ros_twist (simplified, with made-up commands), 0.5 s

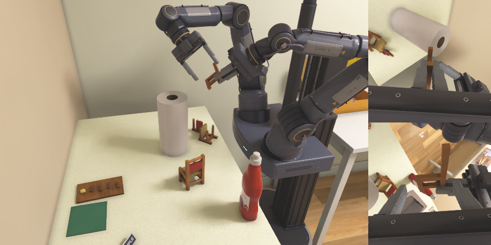R 374 87 327, -48 58 -66, -75 13 65, 80. L 339 143 314, 70 -33 -63, 66 -2 75, 8. Base. Camera 615 977 686, -15 -83 -53, -98 19 -2

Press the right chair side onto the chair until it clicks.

right_twist: {linear: {x: -0.005, y: 0.006, z: -0.008}, angular: {x: 0.00, y: 0.00, z: 0.00}}
right_gripper: {position: 0.080}
left_twist: {linear: {x: 0.001, y: 0.000, z: 0.000}, angular: {x: 0.01, y: 0.00, z: 0.00}}
left_gripper: {position: 0.000}
cmd_vel: {linear: {x: 0.000, y: 0.000}, angular: {z: 0.000}}
